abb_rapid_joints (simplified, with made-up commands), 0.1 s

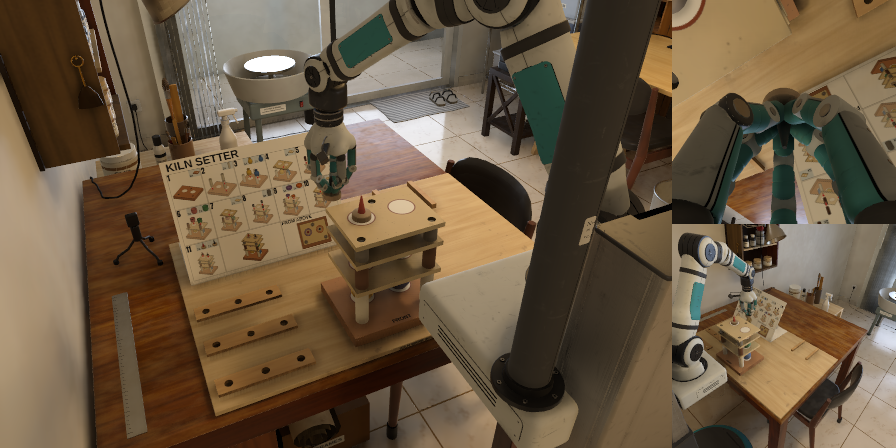R joints -23 23 101 0 56 16, 553 210 270, 0 0 -100, 99 11 0, 7, tips 0 -11 146, 10 -3 145, 7 9 146, -7 9 145, -11 -4 145. Torso joints 740. Base. Camera -383 560 860, 77 -29 -57, -38 -93 -4
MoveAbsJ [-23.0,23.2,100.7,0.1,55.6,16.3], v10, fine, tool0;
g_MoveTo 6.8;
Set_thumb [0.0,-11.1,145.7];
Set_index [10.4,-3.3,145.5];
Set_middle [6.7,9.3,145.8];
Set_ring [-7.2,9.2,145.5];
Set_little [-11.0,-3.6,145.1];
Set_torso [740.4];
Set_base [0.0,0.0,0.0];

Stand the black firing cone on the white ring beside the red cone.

MoveAbsJ [-21.3,15.7,106.6,0.0,57.7,14.7], v300, fine, tool0;
g_MoveTo 0.0;
Set_thumb [0.0,2.2,137.4];
Set_index [-7.3,2.5,133.3];
Set_middle [-4.2,-6.4,133.5];
Set_ring [3.3,-5.5,133.8];
Set_little [5.4,1.3,134.7];
